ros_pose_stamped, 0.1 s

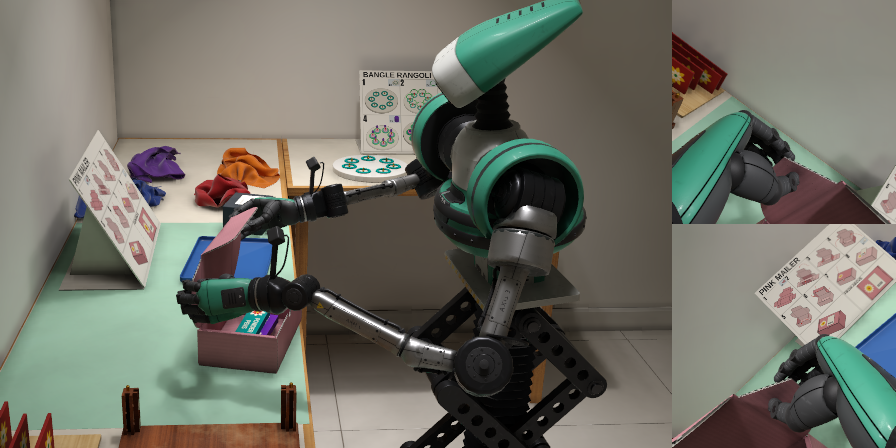R 503 -227 991, 75 62 -25, 64 -77 -1, 19, tips 15 29 124, 21 62 126, 4 63 125, -13 63 122, -28 65 110. L 603 75 991, 42 -87 -26, -90 -43 0, 13, tips 15 -32 125, 21 -58 126, 4 -62 125, -13 -64 122, -27 -65 110. Base. Camera 627 1631 1688, -17 -92 -35, -99 17 3
right_pose: {position: {x: 0.5028, y: -0.2265, z: 0.9908}, orientation: {x: -0.746, y: -0.264, z: -0.574, w: 0.209}}
right_gripper: {position: 0.0186}
right_thumb: {thumb_x: 0.0149, thumb_y: 0.0290, thumb_z: 0.1242}
right_index: {index_x: 0.0212, index_y: 0.0617, index_z: 0.1255}
right_middle: {middle_x: 0.0037, middle_y: 0.0634, middle_z: 0.1249}
right_ring: {ring_x: -0.0126, ring_y: 0.0626, ring_z: 0.1216}
right_little: {little_x: -0.0276, little_y: 0.0648, little_z: 0.1096}
left_pose: {position: {x: 0.6032, y: 0.0748, z: 0.9909}, orientation: {x: 0.672, y: -0.421, z: 0.516, w: 0.324}}
left_gripper: {position: 0.0134}
left_thumb: {thumb_x: 0.0153, thumb_y: -0.0316, thumb_z: 0.1245}
left_index: {index_x: 0.0208, index_y: -0.0582, index_z: 0.1262}
left_middle: {middle_x: 0.0043, middle_y: -0.0618, middle_z: 0.1255}
left_ring: {ring_x: -0.0129, ring_y: -0.0636, ring_z: 0.1217}
left_little: {little_x: -0.0274, little_y: -0.0647, little_z: 0.1096}
base: {forward: 0.0000, left: 0.0000, turn_left: 0.000}

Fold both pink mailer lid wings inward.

right_pose: {position: {x: 0.5023, y: -0.2263, z: 0.9908}, orientation: {x: -0.746, y: -0.265, z: -0.574, w: 0.210}}
right_gripper: {position: 0.0108}
right_thumb: {thumb_x: 0.0149, thumb_y: 0.0330, thumb_z: 0.1242}
right_index: {index_x: 0.0212, index_y: 0.0557, index_z: 0.1256}
right_middle: {middle_x: 0.0037, middle_y: 0.0594, middle_z: 0.1249}
right_ring: {ring_x: -0.0126, ring_y: 0.0654, ring_z: 0.1216}
right_little: {little_x: -0.0276, little_y: 0.0588, little_z: 0.1096}
left_pose: {position: {x: 0.6023, y: 0.0742, z: 0.9912}, orientation: {x: 0.671, y: -0.421, z: 0.516, w: 0.325}}
left_gripper: {position: 0.0039}
left_thumb: {thumb_x: 0.0153, thumb_y: -0.0366, thumb_z: 0.1245}
left_index: {index_x: 0.0208, index_y: -0.0522, index_z: 0.1252}
left_middle: {middle_x: 0.0043, middle_y: -0.0568, middle_z: 0.1255}
left_ring: {ring_x: -0.0129, ring_y: -0.0661, ring_z: 0.1216}
left_little: {little_x: -0.0274, little_y: -0.0587, little_z: 0.1097}
base: {forward: -0.0001, left: 0.0000, turn_left: 0.000}
